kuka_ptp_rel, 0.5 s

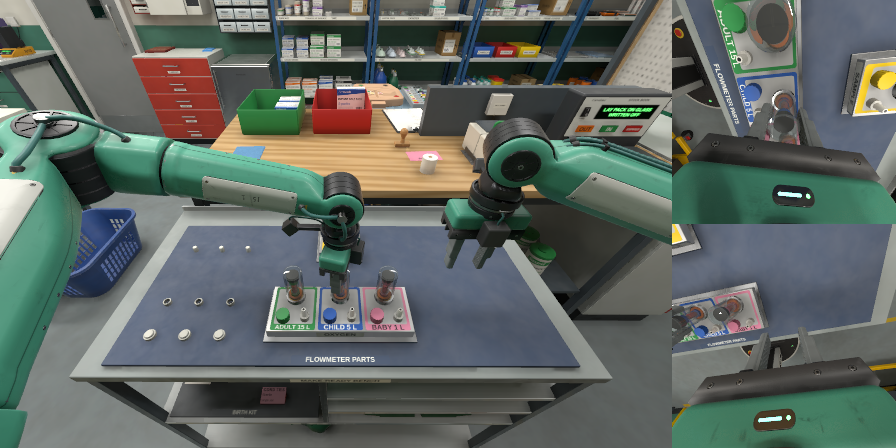R joints 88 55 -73 124 98 -103 71, 457 -231 203, -2 1 -100, -1 -100 -1, 42. L joints 102 17 -105 108 -83 76 -18, 487 -6 108, 0 0 -100, 96 -27 0, 39. Torso joints 571. Base. Head 0 41. Camera 140 1 569, 75 0 -66, 0 -100 0

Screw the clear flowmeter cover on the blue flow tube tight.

R: PTP_REL {A1 0.03, A2 -0.04, A3 0.00, A4 0.10, A5 0.01, A6 -0.01, A7 0.13}
L: PTP_REL {A1 -2.17, A2 0.56, A3 2.29, A4 -0.06, A5 -1.35, A6 2.27, A7 -59.42}
L: GRIP(33.4)
